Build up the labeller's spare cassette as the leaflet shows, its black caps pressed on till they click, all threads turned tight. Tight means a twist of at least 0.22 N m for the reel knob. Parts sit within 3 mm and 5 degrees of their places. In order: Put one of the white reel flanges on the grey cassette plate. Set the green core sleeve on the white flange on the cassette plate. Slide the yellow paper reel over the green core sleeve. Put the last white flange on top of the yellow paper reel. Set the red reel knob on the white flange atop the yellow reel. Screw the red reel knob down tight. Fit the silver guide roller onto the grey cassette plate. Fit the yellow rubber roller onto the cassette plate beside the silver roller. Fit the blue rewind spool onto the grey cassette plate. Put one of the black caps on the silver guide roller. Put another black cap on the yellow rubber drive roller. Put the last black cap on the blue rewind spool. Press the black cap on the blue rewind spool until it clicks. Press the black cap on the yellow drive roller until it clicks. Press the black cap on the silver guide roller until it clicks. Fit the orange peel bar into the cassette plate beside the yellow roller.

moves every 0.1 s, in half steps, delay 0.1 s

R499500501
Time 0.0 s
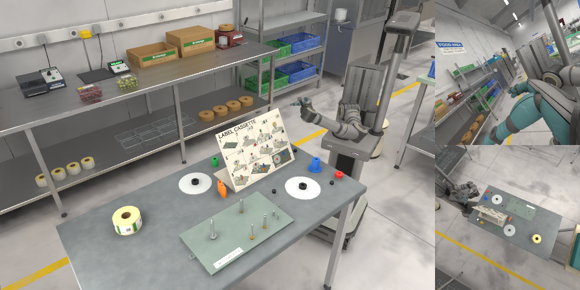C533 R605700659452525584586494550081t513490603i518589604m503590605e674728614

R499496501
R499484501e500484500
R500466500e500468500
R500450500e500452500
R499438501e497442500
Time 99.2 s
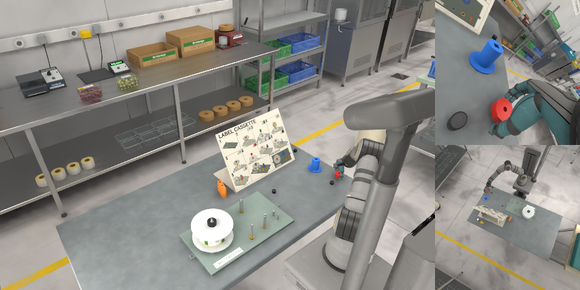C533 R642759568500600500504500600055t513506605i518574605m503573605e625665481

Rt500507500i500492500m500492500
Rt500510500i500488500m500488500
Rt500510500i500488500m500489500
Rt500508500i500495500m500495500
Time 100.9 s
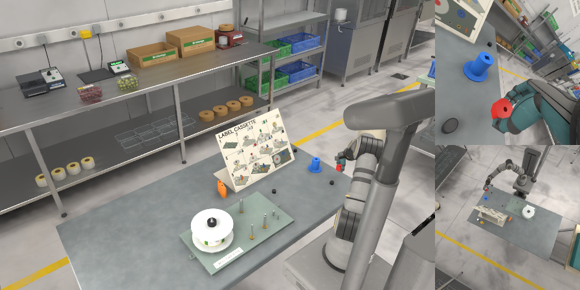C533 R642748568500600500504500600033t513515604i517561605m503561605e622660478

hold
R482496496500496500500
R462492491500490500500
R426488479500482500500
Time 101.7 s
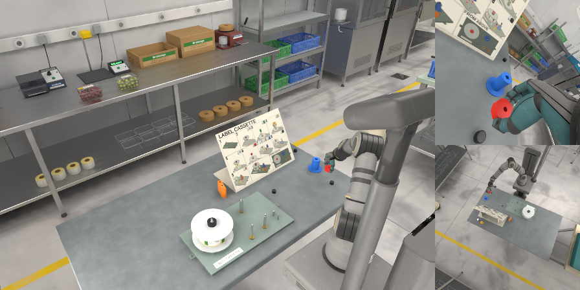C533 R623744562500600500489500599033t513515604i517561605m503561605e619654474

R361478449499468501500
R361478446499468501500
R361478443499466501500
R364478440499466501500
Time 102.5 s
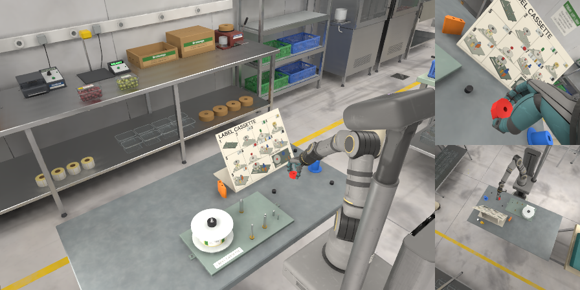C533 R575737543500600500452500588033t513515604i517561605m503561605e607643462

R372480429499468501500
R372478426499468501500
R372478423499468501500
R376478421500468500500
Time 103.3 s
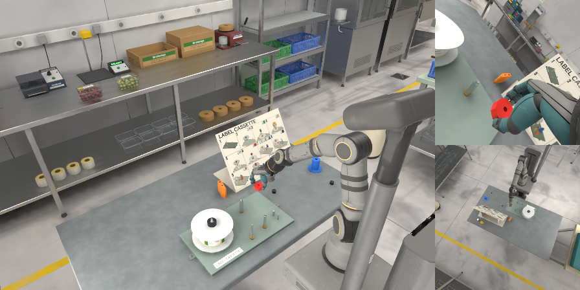C533 R531730516500600499422500562033t513515604i517561605m503561605e596639452

R384478410499468501500
R387478407499466501500
R388478406499466501500
R388476403500466503500
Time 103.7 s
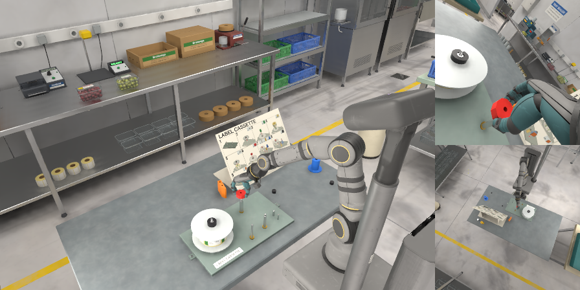C533 R511726500499600498411500546033t513515604i517561605m503561605e591639451

R391476403500466503500
R397482405499468501500t500519496m501493499
R407492412499470501500
R426508427499476501500
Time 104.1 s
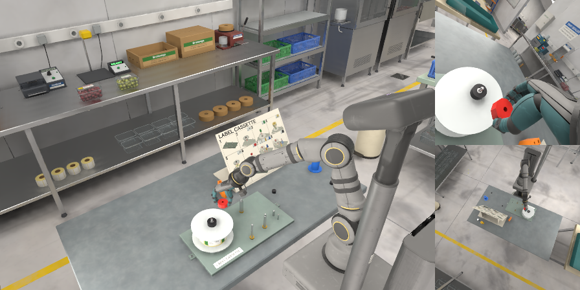C533 R492723483499600498404500527033t512515604i517561605m503561605e584641452

R448520445499482501500
R469524468
R484522485500494500500
hold
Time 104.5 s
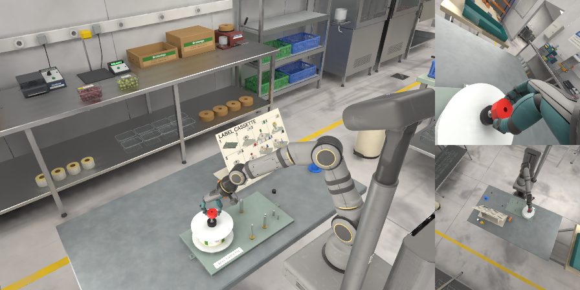C533 R483726474499600498402500518033t512515604i517561605m503561606e578644454

Rt502518496i500488497
R501500501
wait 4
R503498503
hold
hold
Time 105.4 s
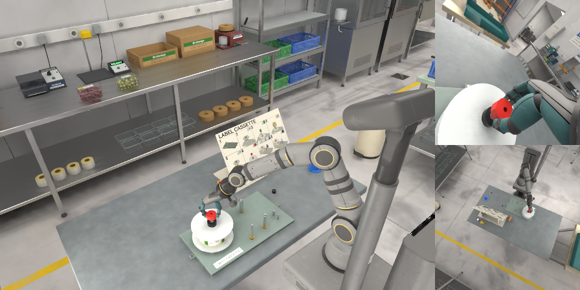C533 R483727474499600498401500517033t512515604i518560605m503560606e577644454

hold
R501500501501500501500
R501504501504500501500
R501508501
R501510501506500500500
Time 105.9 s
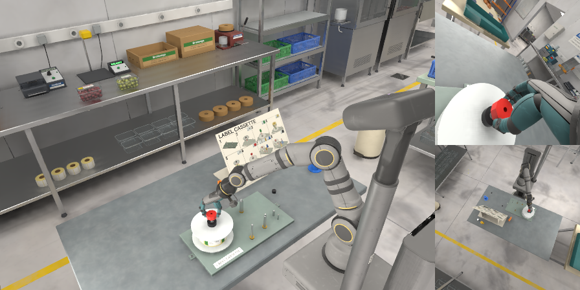C533 R483727474499600499401499517033t512515604i518560605m503560606e577644454

R501512501
R501512501
R501512501
R501508501500504500500
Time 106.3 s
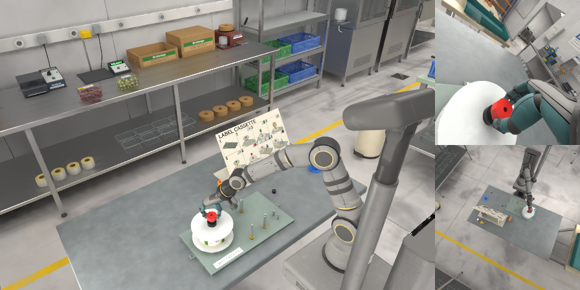C533 R483729474499600501401499517033t512515604i518561605m503560606e576644454

R501506501500530500500t503519496i499488497m501493497
R504504501500558500500e477490431
R504502501499578501500
R504502501499588501500
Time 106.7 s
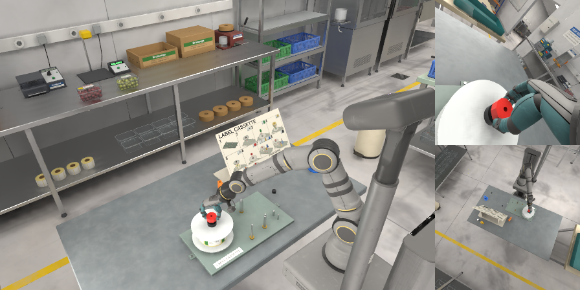C533 R483730474499600501405499531033t512515604i518561605m504561605e573644448

R503500503499590501500i499486497
R501500501500586503500
R501500501501562501500
R501500501
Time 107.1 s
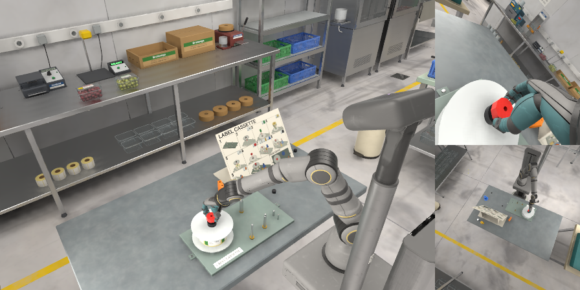C533 R483730474499600500432499573033t513515604i518561605m504561605e568644435

hold
hold
hold
Rt502514498i499489498m500494499
Rt501505500i500496500m500498500
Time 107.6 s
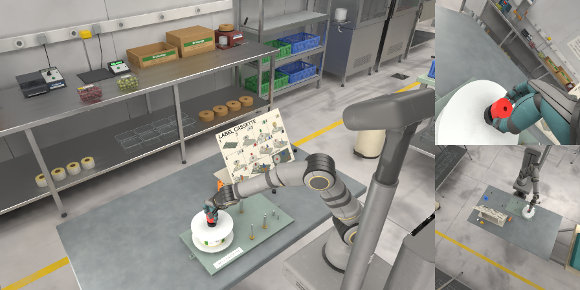C533 R483730474499600501443498582035t513514605i518562606m504562606e566645432

Rt500499500i500501500m500501500
Rt500499500i500501500m500501500
Rt500498500i500502500m500502500
Rt500498500i500502500m500502500
Rt500495500i500506500m500506500
Ri500506500m500506500
Rt500497500
hold
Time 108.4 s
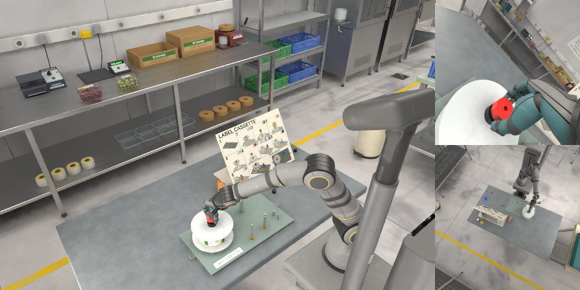C533 R483731474499600501443498582045t513510605i518568606m504568606e566645432

R502498504
R496498510
R488498513497500497500
R473500508497496497500
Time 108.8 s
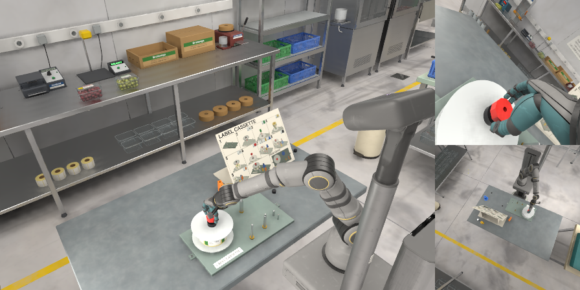C533 R483730475499600501443499582048t513509605i518570606m504569606e566645433

R462498502499490499500
R456498508499486501500t501503500
R458498521499484501500t502505500
R468500536500484500500t501507500
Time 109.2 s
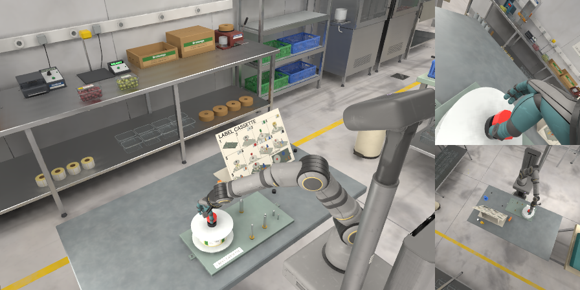C533 R477730475500600500439500579053t513503604i518570606m504569606e562648435

R486500547501484501500t499509500
R508498546501484501500t497509500
R527500542500484500500t493508500
R543502527500484500500
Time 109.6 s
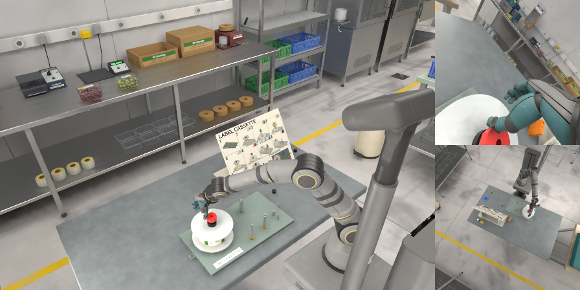C533 R473730481500600500432500573043t522514604i518570606m504569606e560650439

R550504506500482500500t489496500
R546504480500482500500t489490501
R534504461500482500500t492486501
R514502450500484500500t497485501
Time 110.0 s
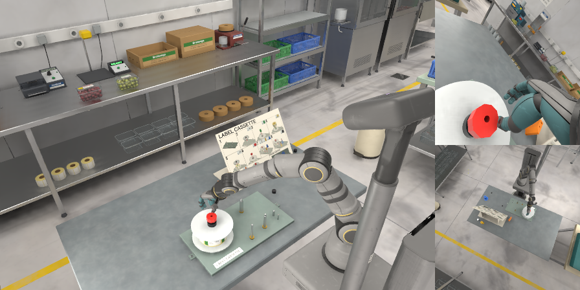C533 R481730482500600500425500566038t508519604i518570606m504570606e566646442

R496500449500484500500t502487500
R475500457500484500500t505491500
R460498470500484500500t507495500
R453500491500484500500t508500501
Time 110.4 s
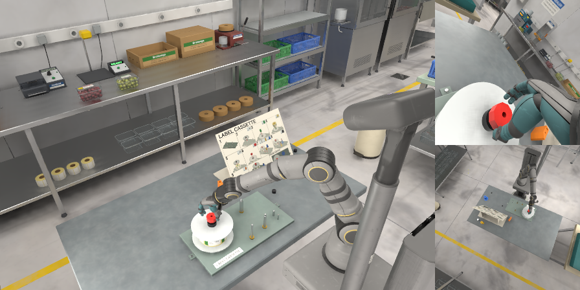C533 R480731474500600500419500559054t506503604i518570606m504570606e568645440

R456500511500486500500t506503500
R467500529499486501500t505506500
R480500542499484501500t502509500
R501500548500484500500t498509500
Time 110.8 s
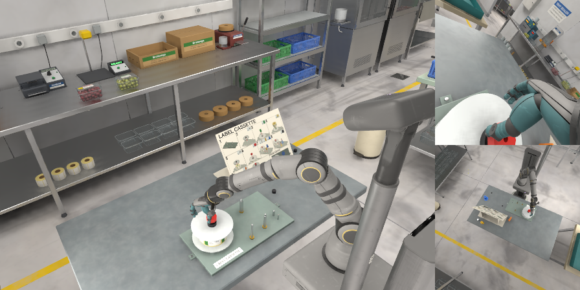C533 R472731475500600500414500551055t518502604i518570606m504570606e564648443

R523500546501484501500t495508500
R539502534500484500500t492505501
R553504517500482500500t489497501
R552506491501482499500t488489502
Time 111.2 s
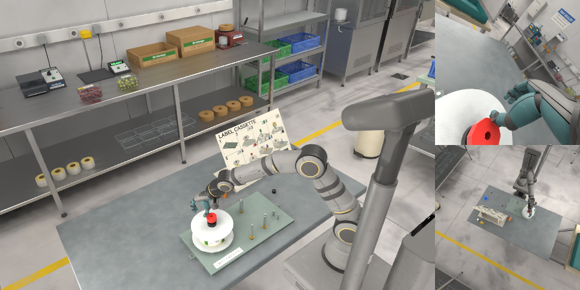C533 R474730481499600500410500544033t523524603i518570606m504570606e566648449

R546508469501482499500t486481502
R527506451500484500500t492477501
R506502445500484500500t499480500
R483500451500484500500t504487500
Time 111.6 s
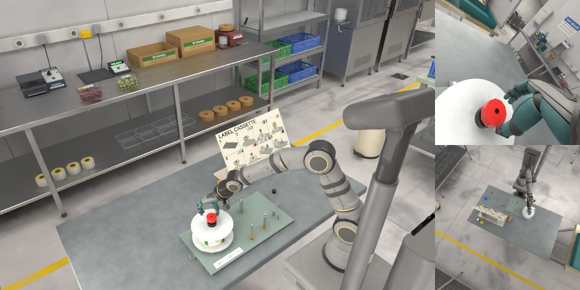C533 R481731477500600500406500534049t503508604i518570606m504570606e571645450

R468500464499484499500t507494500
R459500486499484499500t506503501
R458500504499484501500t506509501
R464500524499484501500t504511501
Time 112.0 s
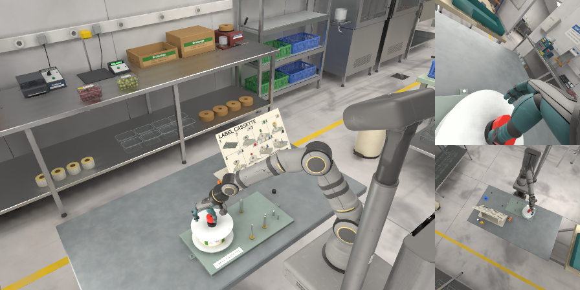C533 R475731471501600500403501525059t511498604i518570606m504570606e569647451

R476500537500484500500t501513501
R496500548500486500500t496513500
R516502550501484501500t493510500
R535502541501484501500
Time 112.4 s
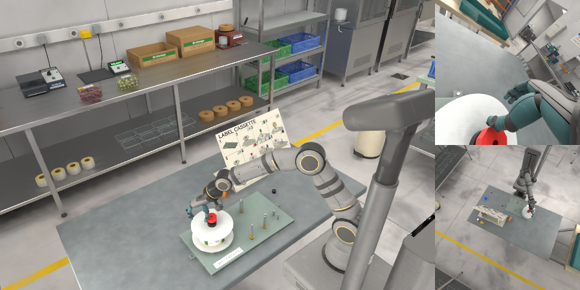C533 R471731475500600500401500517041t523516604i518570606m504570606e567651457

R547504523500482500500t489494500
R552506497500482500500t488487501
R549506475499484499500t492481501
R533504457500484500500t497481501
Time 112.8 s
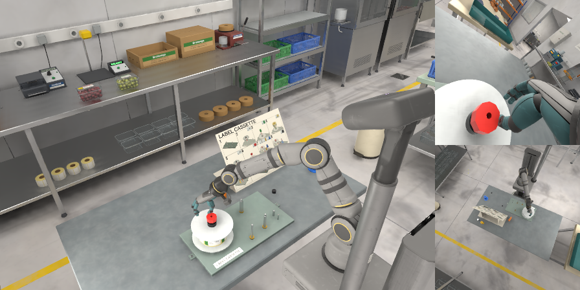C533 R478731479500600500400500507036t507521603i518570606m504570606e572650462

R514502447500484500500t503485501
R492502451500484500500t506491501
R475500460500484500500t509496501
R463500476499484499500t509501501
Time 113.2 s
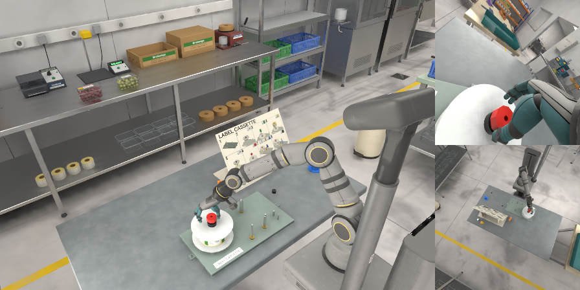C533 R479731471500600500400500497057t506500604i518570606m504570606e575649462

R456500494500486500500t507505501
R459500514499486501500t504508500
R470500532499484501500t500511500
R489500544500484500500t496512500
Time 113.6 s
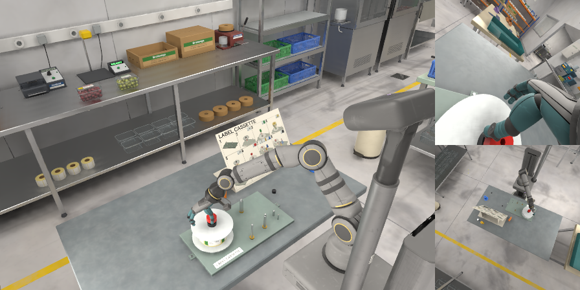C533 R473731469500600500401500489056t521500604i518570606m504570606e570653464

R507502554501484501500t493509500
R530504547501484501500t489503500
R545504534500482500500t487494501
R554506513500482500500t487485502
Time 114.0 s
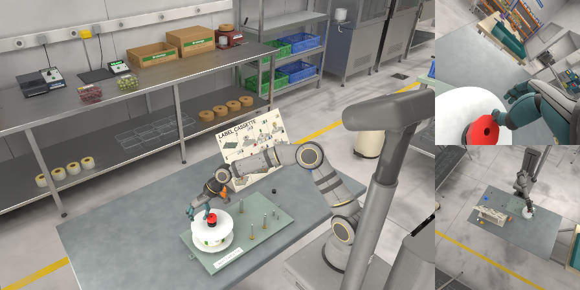C533 R473730475499600500402499480030t521527601i518570606m504570606e570657470

R555508489499482499500t488477503
R544508465499484499500t495473503
R525504450499484499500t501478501
R501500449500484500500t506487500
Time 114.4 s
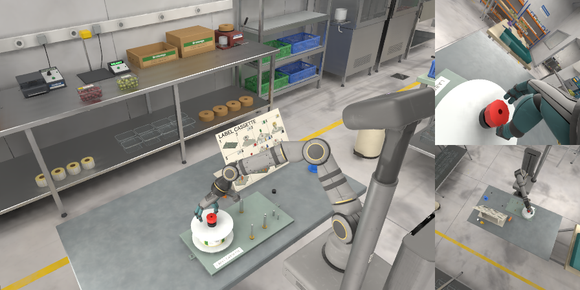C533 R480731473500600500405500470050t502507603i518570606m504570606e576655473

R483500457500484500500t509495500
R468500473500484500500t507505501
R460500484500486500500t506510501
R461500486t503513501
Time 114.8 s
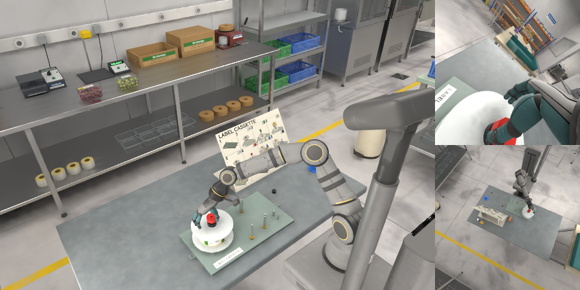C533 R478731466500600500408500461060t514497604i518570606m504570606e574656472

R474500481t498514501
R509500481500498500500t495512500
R545500487t496507500
R567498511t498500500
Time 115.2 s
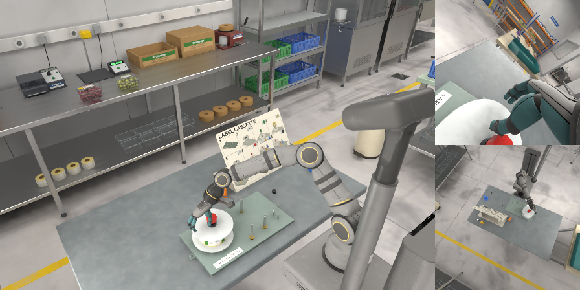C533 R475732463500600500409500458046t514511605i518570606m504570606e570658471

R565498536t500497500
R538500558
R512500566t500498500
R497500550
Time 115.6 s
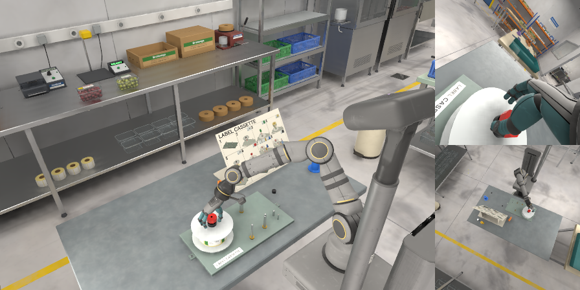C533 R484732469500600500409500458047t513510605i518570606m504570606e579655473

hold
R499500510
hold
hold
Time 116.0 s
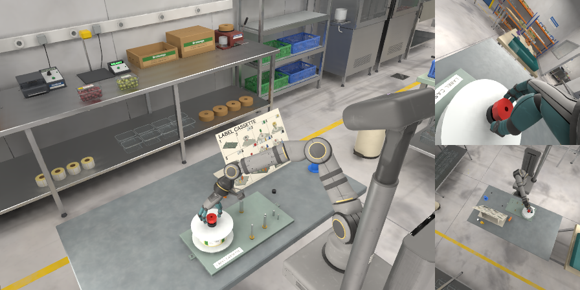C533 R483732474500600500409500458048t513509605i518570606m504570606e578657476

R501498501500510500500
R501498501500520500500t500503500i499498500m500497500
R501498501500520500500t500508500i499493500m500491500
Rt500511500i500489500m500489500
R501500501t500504500i500493500m500494500
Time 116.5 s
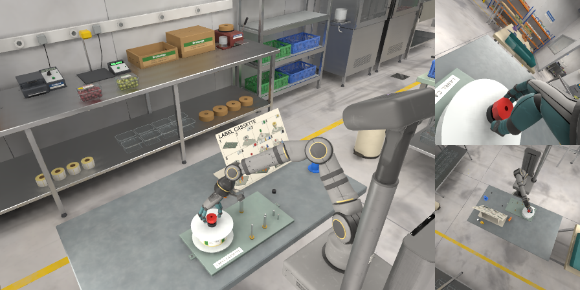C533 R483732474500600500406500466043t513512605i518568606m504566606e579655474

Rt500499500i500497499m500498499
Rt501513497i500490498m500495498
Rt502528492i499481495m500490497
Rt504537485i499474491m500486495
R501500501500506500500t504535486
R501500501500538500500t504535486i500473491m500485495
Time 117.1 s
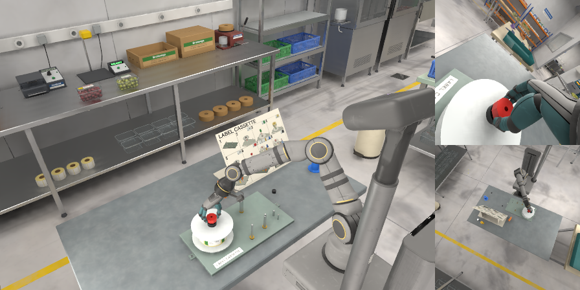C533 R483732474500600500405500468033t513518604i517563605m503563605e579655473

R503502500500574500500
R503502500500596500500t503534486i499474492
R503502500500602500500t503532488i498477493m501486496e468450371
R501500501500600500500t503528490i497479494m501487496
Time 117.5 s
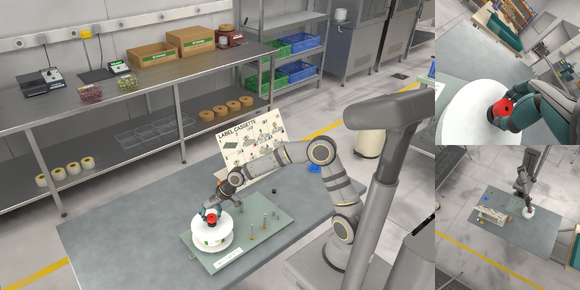C533 R483732473501600500400501501031t513518604i520562605m503563605e577648462

R502500504500598500500t503526492i499480495m501488497e464486389
R502500504501598501500t502524492i498481495
R502500504501604501500t502523493i499482495m501489497
R502500504503610500500t502522493
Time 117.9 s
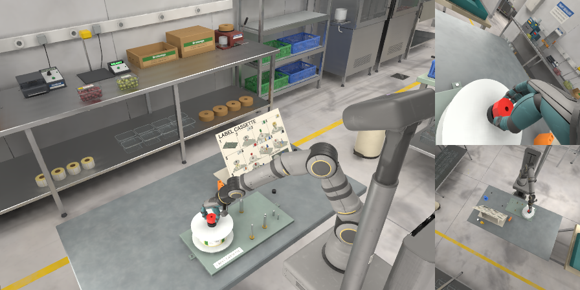C533 R483732473501600499417501556032t513518604i519563606m503563605e570644443

R503498506503616500500
R503498503503610500500t501523493
R504498501503576500500t501526492i498482495
Rt500523494i498484496m501491498
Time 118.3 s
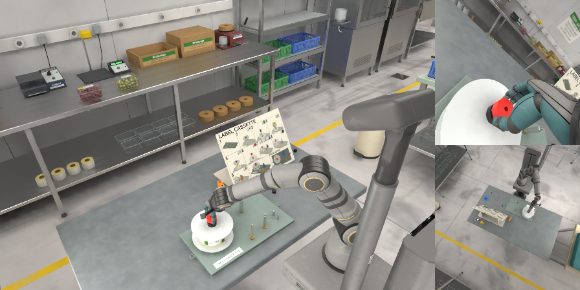C533 R483732474500600499469501595032t514517604i519562605m503562605e562648433

Rt500519495i498486497m501492498
Rt500522494i498484496m501491497
Rt501525493i498482495m501490497
R504500501500508500500t501527491i498480494m501489496
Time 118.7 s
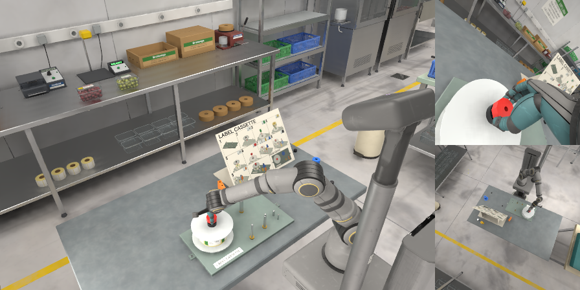C533 R483732474500600500485500599033t514517604i519562605m503562605e559651432

R503500503500542500500t501529491
R503498503500578500500i497480494
R503498503500604500500t501529490i497480494m500489497
R504498501500604500500
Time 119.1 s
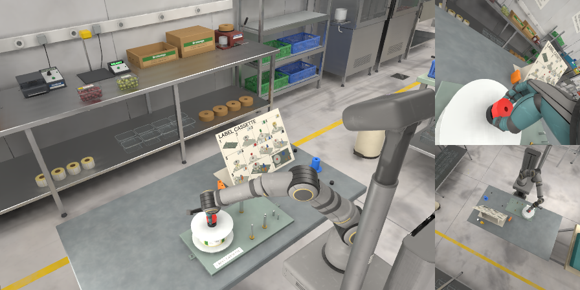C533 R483732474499600500514500599032t514517604i519562605m504562605e555654431

R506500500499574499500
hold
Rt502528491i499481495
hold
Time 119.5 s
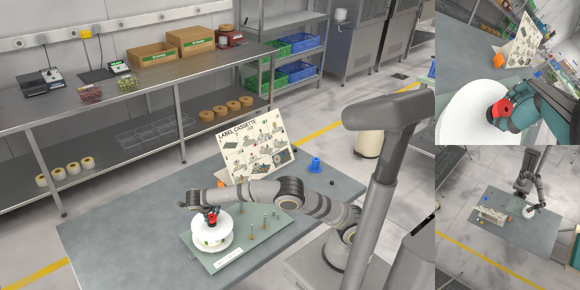C533 R483732474500600500552500586032t513517604i518562605m503562605e546664432

hold
Rt500520495i498487497m501493498
Rt500506499i499496499m500498499
Rt500499500i500501500m500501500
Rt500499500i500501500m500501500
Rt499499500i500502500m500502500
Rt499498500i499502500m500503500
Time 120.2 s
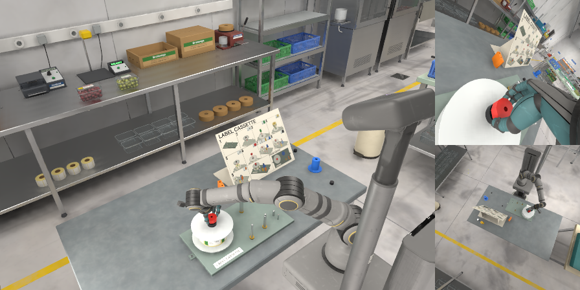C533 R483732474500600500552500585036t514514605i520564605m503563605e546665432

Rt499494500i499506500m500506500
Rt499493500i499507500
R500498503t499496500i499504500
Ri499501500
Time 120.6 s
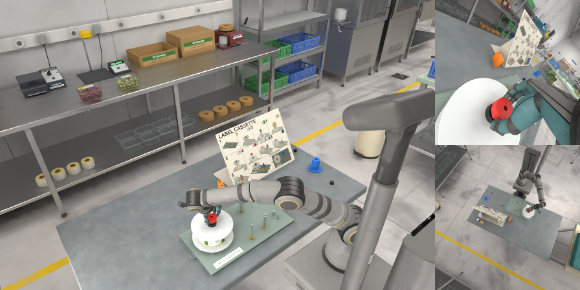C533 R483732474500600500552500585046t513510605i519569606m503568605e546665432

hold
Rt500501500i500499500
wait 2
R501498501500462500500
R501498501500422500500
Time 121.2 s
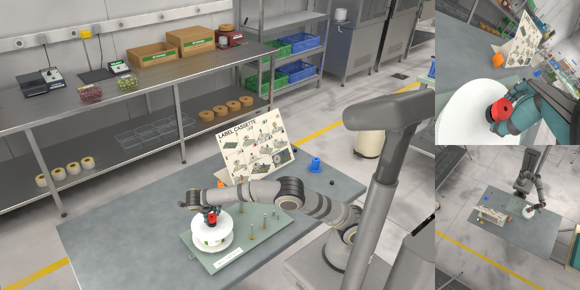C533 R483732474500600500551500586048t513509605i518570606m503569605e546665432

R501498499500392500500
R501498499501384501500
R501500499501382501500
R501500499500382500500
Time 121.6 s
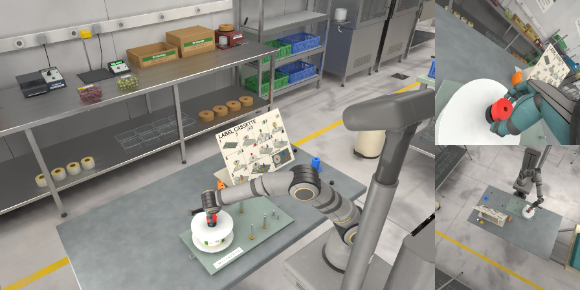C533 R483732474500600500492500600048t513509605i518570606m503569605e555653431

R501500499500382500500
R501500499499382501500
R503498500499392501500
R503498503499402501500
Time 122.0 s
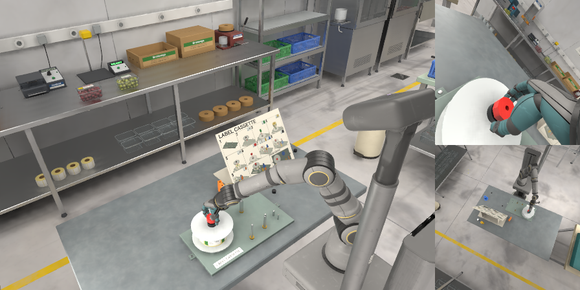C533 R483732473501600500429501571048t513509605i518570606m503569605e567645436

R502498504499410501500
R500498503499412501500
R499496504499412501500
R499494501497406503500e541552640
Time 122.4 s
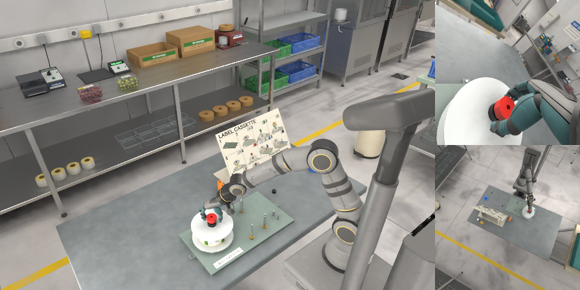C533 R484733473502600501403501523048t513509605i518570606m503569605e573644451

R499492504497396503500
R499488507496412504500
hold
R502494504496478502500
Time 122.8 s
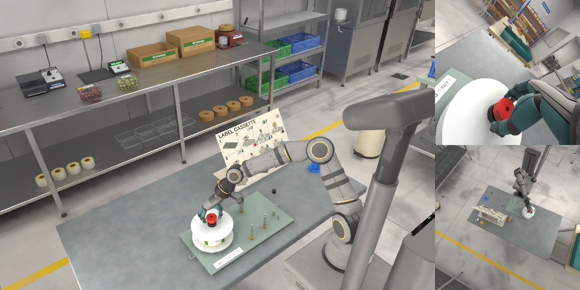C533 R483732474500600501405501469048t513509605i518570606m503569605e579654473

Rm500499500
Rt500506500i500494500m500494500
Rt500511500i500489500m500489500
Rt500506500i500497500m500498500
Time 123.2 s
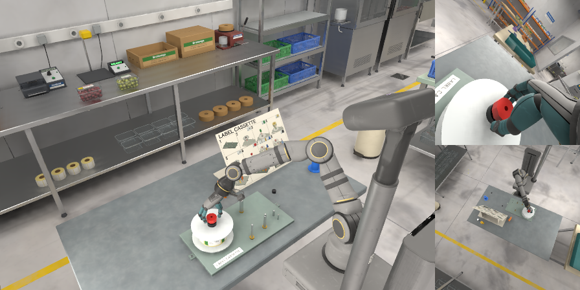C533 R484732474500600500407500464042t513511605i518567606m504566605e580657476

Rt501516497i499490498m500496499
Rt502527491i499483495m500492497
Rt503534487i499477493m500488496
R500500500500524500500
R500500500500560500500t503534486i499475492m501485495
